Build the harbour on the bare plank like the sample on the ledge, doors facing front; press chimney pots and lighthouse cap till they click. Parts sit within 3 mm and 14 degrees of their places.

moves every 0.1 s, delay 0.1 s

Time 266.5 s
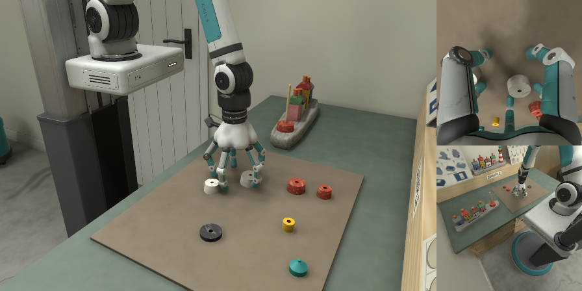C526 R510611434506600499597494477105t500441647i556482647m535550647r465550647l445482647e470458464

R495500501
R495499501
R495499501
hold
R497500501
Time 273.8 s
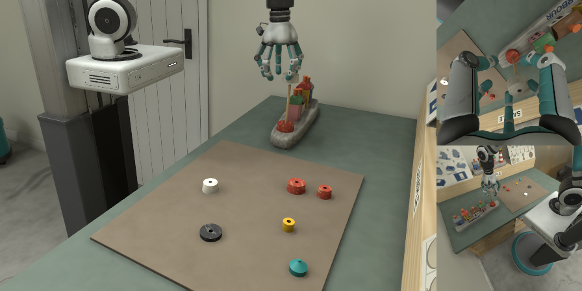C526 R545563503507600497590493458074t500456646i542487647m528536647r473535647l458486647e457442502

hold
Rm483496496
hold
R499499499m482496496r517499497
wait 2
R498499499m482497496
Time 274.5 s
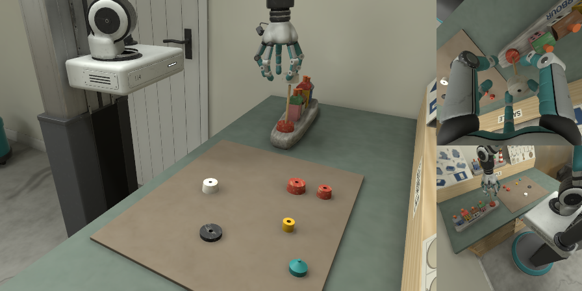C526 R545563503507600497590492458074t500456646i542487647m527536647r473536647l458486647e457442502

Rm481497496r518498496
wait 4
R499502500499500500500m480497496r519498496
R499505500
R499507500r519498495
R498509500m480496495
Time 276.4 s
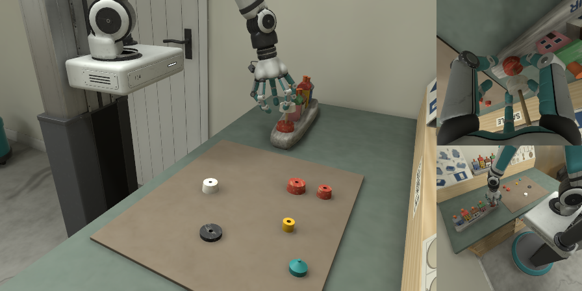C526 R545590503524596488587473459073t500456646i542487647m527536647r473536646l458486647e469448505

R499516499
R498511499m477497494
R499507499r522498496
R499504499
Rm476497494
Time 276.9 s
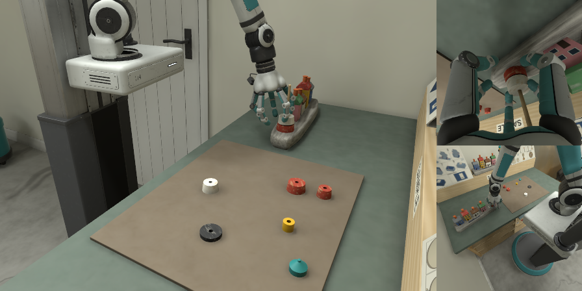C526 R545598503525596488587472460073t500456646i542487647m527535647r473536646l458486647e475452505

hold
hold
R497500500t500496500i503498500m478500495r521500496l496499500
R496501501t500493500i507497500m480504495r519504496l493498500
R495501501t500490500i509497500m483507496r516507497l490497500
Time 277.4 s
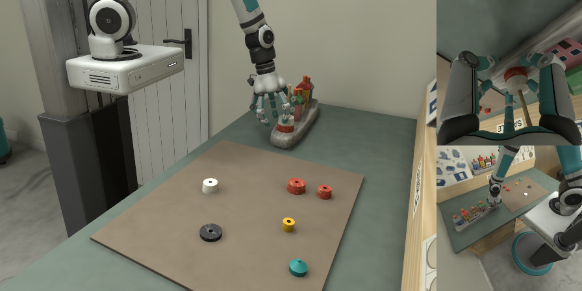C526 R545599503525596488587472460075t500455646i542486647m527536647r473537647l458486647e475452505

R495501501t500489500i511497500m486510497r513510497l489496500
R495500501t500489500i511497500m489512498r509512498l489496500
R496500501t500491500i509497500m491512498r507512498l491497500
R497500501t500495500m492512498r507511498
R497500501m492510498r506509499
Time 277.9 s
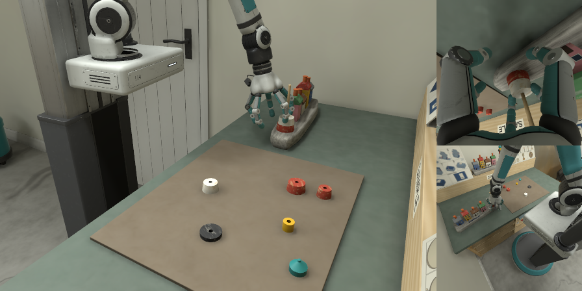C526 R543600504525596487587472460101t500439647i557482647m528549646r473550646l443481647e475452506

R497500501m494508499r504507499
R497500501m495505500r503504500
R497500500m496503500r502502500
R496500500m497501500r501500500
R496500501m498499500r500499500
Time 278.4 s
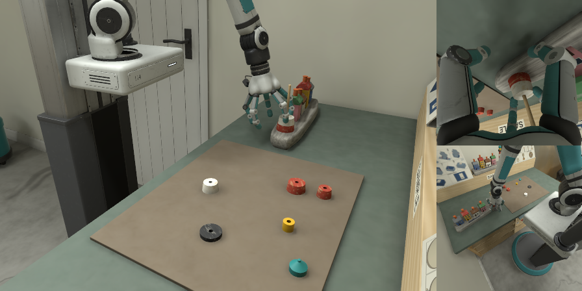C526 R541600504525596487587472460112t500437647i559481647m528558646r472558646l440480647e475452506

R496500501m499498501r499498501
Rm500496501r499496501
Rm501495501r499496501
Rm502495500r494495500
Rm502496500r494496500
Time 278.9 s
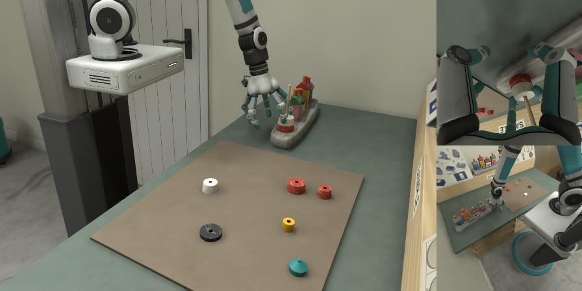C526 R540601505525596487587472460111t500437647i559481647m529556647r470555647l440480647e475452507

Rm506496500r495497500
Rm506498500
R499498500
R499492500m502500500
R499484499
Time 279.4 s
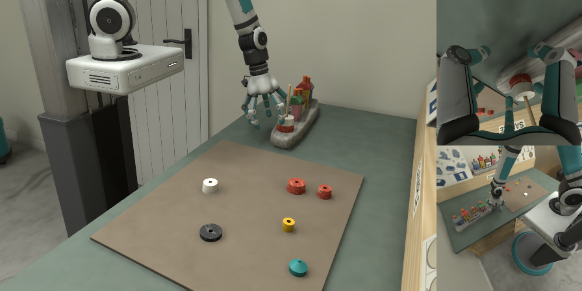C526 R540601505525596487587472459110t500437647i559481647m536551647r463551647l440480647e475452507

R498476499
R498469499
R499459500
R499451500
R499449500
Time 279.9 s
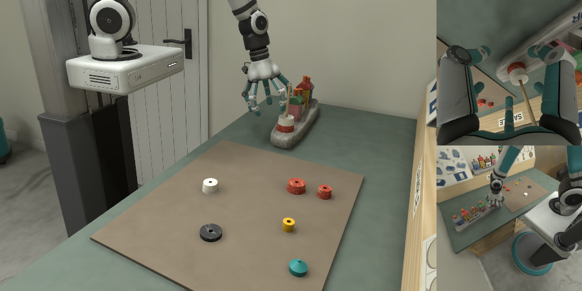C526 R540587505525596488587472459110t500437647i559481647m537551647r463551647l440480647e464445505

R499453498
R500462492
R501472484t500502500i499500500m499498500r501499500l501501500
R502485471500499501500t500505500i496501500m497496500r503496500l505502500
R503496459501499502500t500508500i492502500m495493500r505493500l508503500
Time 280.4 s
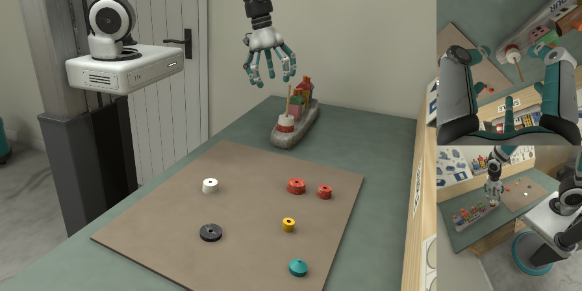C526 R540565502525596488587472460109t500437647i559481647m537551647r463551647l440481647e448439503

R503506451501499503500t500510500i490503500m494491500r506491500l510503500
R504512447501498504500t500511500i489504500m493491500r507491500l511503500
R504517446501497505500t500511500i489504500m493491500r507491500l511503500
R504519447502498505500t500511500i489504500m493491500r507491500l511504500
R503521448502498505500t500511500i489504500m493490500r507490500l511504500
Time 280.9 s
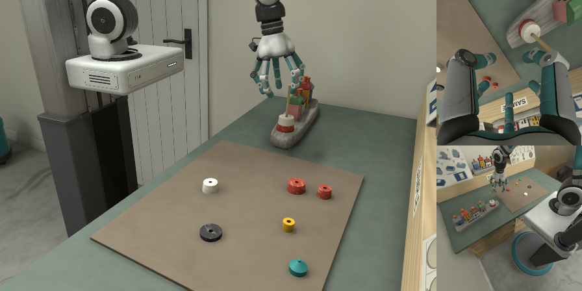C526 R543568477519598491590479462080t500452647i546485647m528539647r472539647l454485647e454441495

R503522449501497505500t500505500i496501500m498497500r502496500l504501500
R503523449501497505500t500504499i493502498m496495498r504495498l506502498
R503524450502498505500t500501500i498501500m499499500r501499500l502501500
R503525450502498505500t500504500i496501500m498497500r502497500l504501500
R503525451502498504500t500503499i497501499m499497499r502497499l503501499
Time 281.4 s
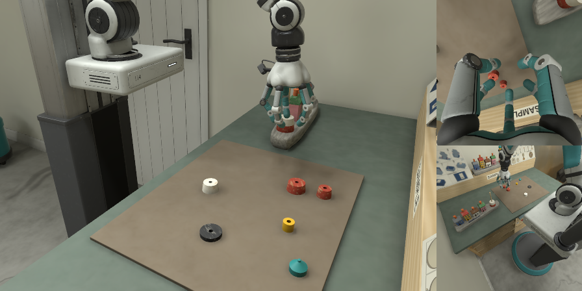C526 R545581450509599496593490466059t500463646i535489646m522530646r478530646l465489646e469450482

R503524455501498504500t500501500i499500500m500500501r500499500l501500500
R503522459501498504500i499500500m500500501r500499500l501500500
R502517468501498503500t500503499i495502499m497496499r503496499l505501499
R501513476501499502500t500500501i500500501m499499500r500500501l500500501
R500508485500499501500t500501500i499501500m498498499r501499500l501501500
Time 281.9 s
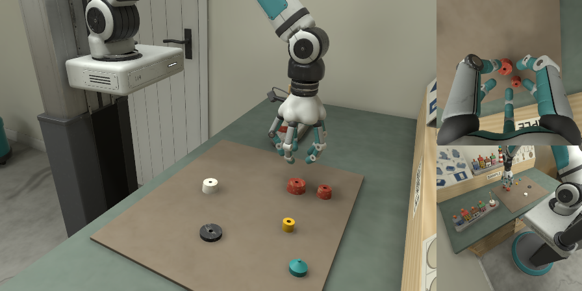C526 R547593427501600500595499469053t500465646i532489646m521528646r480528646l468489646e479464467

R500504491t500499501i502499501m501501501r499501501l498500501
R500500496
R499500499500500500500
hold
hold
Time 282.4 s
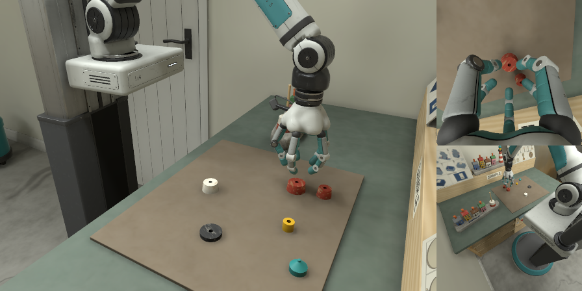C526 R547596423500600500595500470053t500465647i533489647m520528647r479528647l467490647e481467464

hold
hold
R499499501
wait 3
R499505501
R499511501
R498518501
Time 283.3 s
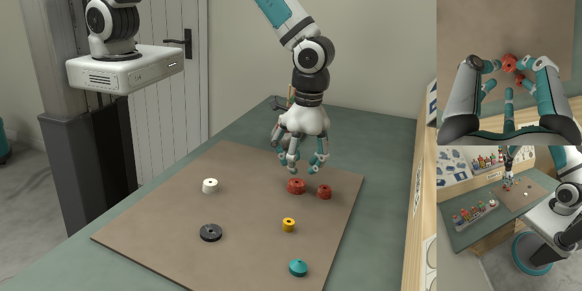C526 R547597423500600500595500470053t500465647i533489647m520528647r479528647l467490647e481468464

R498521501
R499523501
R500521500500500500500t500502500i498501500m499498500r501499500l502500500
R499516500t500506500i495502500m497496500r503496500l505501500
R499509500i495502500m497496500
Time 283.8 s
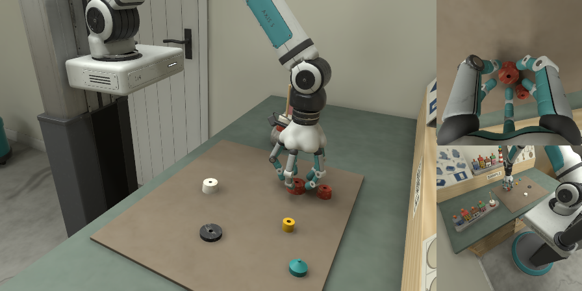C526 R547608424500600500595500470053t500466647i532489647m520528647r480528647l467490647e485474462

R498504500t500506500i494502500m496495500r503496500l505502500
Rt500506500i494502500m496495500r503496500l505502500
Rt500506500i494502500m496495500r503496500l505502500
Rt500501500i499500500m496495500r501500500l501500500
Rt500503498i494502497m497495497r503496497l505501497
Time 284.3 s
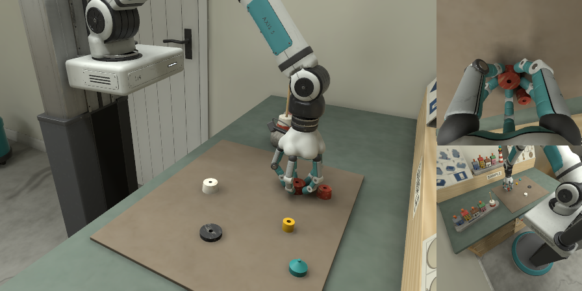C526 R547611423500600500595500470038t500474648i526492648m516522648r483523647l473492648e486475461

Rt500506496i490503495m495493495r506492495l510503495
R499498500t500507497
R499489501r505494497
R500479504l508502497
R500471511
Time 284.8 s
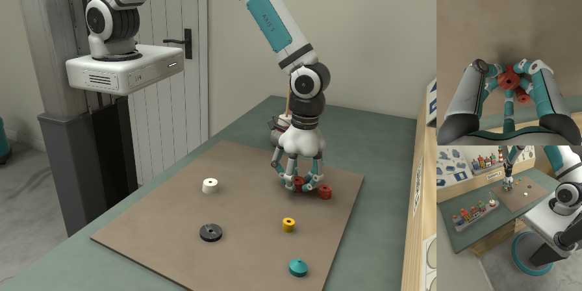C526 R547608424500600500595500470037t500475647i525492647m515521647r483522646l474492646e486474462

R501468520500499500500l509502497
R501465530500497500500
R502464536500496500500
R503464540500495500500
R503465542501495500500
